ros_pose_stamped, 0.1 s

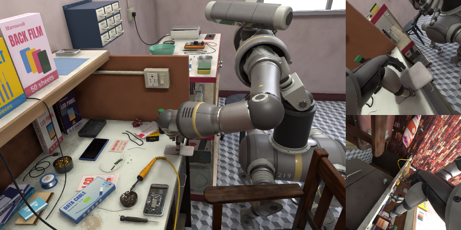R 385 225 787, 94 15 -31, -16 99 0, 56, tips 12 -7 104, 13 85 105, 5 37 62, -8 34 55, -18 33 50. L 528 339 770, 0 0 -100, 0 100 0, 57, tips 13 -5 105, 20 -73 106, 5 -74 105, -8 -34 56, -18 -33 50. Camera 370 1133 1386, 19 -84 -50, -98 -19 -6
right_pose: {position: {x: 0.3847, y: 0.2250, z: 0.7873}, orientation: {x: -0.065, y: 0.806, z: 0.048, w: 0.586}}
right_gripper: {position: 0.0559}
right_thumb: {thumb_x: 0.0124, thumb_y: -0.0075, thumb_z: 0.1041}
right_index: {index_x: 0.0127, index_y: 0.0853, index_z: 0.1048}
right_middle: {middle_x: 0.0050, middle_y: 0.0367, middle_z: 0.0623}
right_ring: {ring_x: -0.0080, ring_y: 0.0339, ring_z: 0.0553}
right_little: {little_x: -0.0180, little_y: 0.0331, little_z: 0.0503}
left_pose: {position: {x: 0.5282, y: 0.3394, z: 0.7695}, orientation: {x: -0.001, y: 1.000, z: 0.001, w: 0.001}}
left_gripper: {position: 0.0566}
left_thumb: {thumb_x: 0.0131, thumb_y: -0.0045, thumb_z: 0.1052}
left_index: {index_x: 0.0200, index_y: -0.0733, index_z: 0.1056}
left_middle: {middle_x: 0.0052, middle_y: -0.0741, middle_z: 0.1054}
left_ring: {ring_x: -0.0085, ring_y: -0.0339, ring_z: 0.0559}
left_little: {little_x: -0.0180, little_y: -0.0331, little_z: 0.0501}

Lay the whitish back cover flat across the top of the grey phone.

right_pose: {position: {x: 0.3847, y: 0.2250, z: 0.7874}, orientation: {x: -0.065, y: 0.806, z: 0.048, w: 0.586}}
right_gripper: {position: 0.0561}
right_thumb: {thumb_x: 0.0125, thumb_y: -0.0075, thumb_z: 0.1042}
right_index: {index_x: 0.0127, index_y: 0.0861, index_z: 0.1049}
right_middle: {middle_x: 0.0050, middle_y: 0.0368, middle_z: 0.0618}
right_ring: {ring_x: -0.0080, ring_y: 0.0339, ring_z: 0.0549}
right_little: {little_x: -0.0179, little_y: 0.0332, little_z: 0.0503}
left_pose: {position: {x: 0.5199, y: 0.3393, z: 0.7755}, orientation: {x: -0.001, y: 1.000, z: 0.001, w: 0.001}}
left_gripper: {position: 0.0739}
left_thumb: {thumb_x: 0.0128, thumb_y: 0.0044, thumb_z: 0.1050}
left_index: {index_x: 0.0200, index_y: -0.0823, index_z: 0.1056}
left_middle: {middle_x: 0.0052, middle_y: -0.0831, middle_z: 0.1054}
left_ring: {ring_x: -0.0086, ring_y: -0.0332, ring_z: 0.0553}
left_little: {little_x: -0.0178, little_y: -0.0332, little_z: 0.0501}
